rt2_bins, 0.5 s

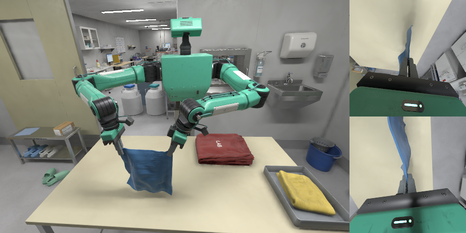R 611 -336 262, 1 14 -99, 99 -10 -1, 3. L 639 -124 266, -4 -42 -91, 99 -11 1, 4. Base. Camera 1180 -108 679, -91 1 -42, 3 100 -4

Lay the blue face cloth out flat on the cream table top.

0 112 128 99 127 126 129 255 112 131 99 130 122 126 241 128 128 128
